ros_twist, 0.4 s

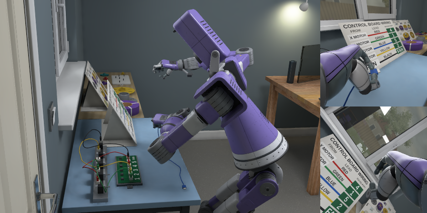R 468 -424 335, 71 -7 -70, 65 44 62, 14, tips 17 27 106, 17 67 108, 7 43 74, -10 40 66. L 392 -187 111, 27 -53 -81, -94 4 -34, 5, tips 19 -33 107, 18 -59 108, 6 -45 62, -10 -43 56. Base. Camera 0 1576 843, 20 -92 -32, -97 -22 3

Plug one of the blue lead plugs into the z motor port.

right_twist: {linear: {x: 0.000, y: 0.000, z: 0.000}, angular: {x: 0.00, y: 0.00, z: 0.00}}
right_gripper: {position: 0.014}
right_thumb: {thumb_x: 0.000, thumb_y: 0.000, thumb_z: 0.000}
right_index: {index_x: 0.000, index_y: 0.000, index_z: 0.000}
right_middle: {middle_x: 0.000, middle_y: 0.000, middle_z: 0.000}
right_ring: {ring_x: 0.000, ring_y: 0.000, ring_z: 0.000}
left_twist: {linear: {x: 0.066, y: 0.114, z: 0.125}, angular: {x: 0.20, y: -0.55, z: -0.38}}
left_gripper: {position: 0.000}
left_thumb: {thumb_x: 0.000, thumb_y: 0.002, thumb_z: 0.002}
left_index: {index_x: -0.001, index_y: 0.000, index_z: 0.002}
left_middle: {middle_x: 0.000, middle_y: 0.000, middle_z: 0.000}
left_ring: {ring_x: 0.000, ring_y: 0.000, ring_z: 0.000}
cmd_vel: {linear: {x: 0.000, y: 0.000}, angular: {z: 0.000}}
